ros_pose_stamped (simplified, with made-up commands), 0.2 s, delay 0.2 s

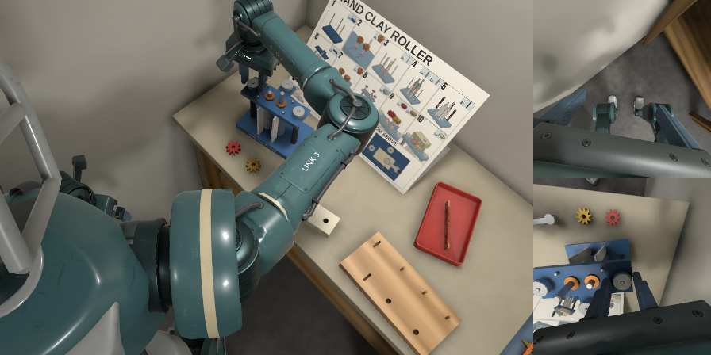R 546 -302 158, 0 -1 -100, 55 83 0, 34. L 295 62 21, 17 -3 -99, -21 -98 -1, 110. Base. Camera -110 -255 981, 44 -6 -89, -8 -100 3
right_pose: {position: {x: 0.5462, y: -0.3023, z: 0.1577}, orientation: {x: 0.289, y: 0.957, z: -0.002, w: 0.002}}
right_gripper: {position: 0.0338}
left_pose: {position: {x: 0.2952, y: 0.0621, z: 0.0214}, orientation: {x: 0.991, y: -0.105, z: 0.086, w: 0.006}}
left_gripper: {position: 0.1100}
base: {forward: 0.0000, left: 0.0000, turn_left: 0.000}

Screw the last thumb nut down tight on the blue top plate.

right_pose: {position: {x: 0.5463, y: -0.3014, z: 0.1579}, orientation: {x: 0.248, y: 0.969, z: -0.003, w: 0.001}}
right_gripper: {position: 0.0218}
left_pose: {position: {x: 0.2951, y: 0.0623, z: 0.0214}, orientation: {x: 0.991, y: -0.105, z: 0.086, w: 0.006}}
base: {forward: 0.0000, left: -0.0001, turn_left: 0.000}
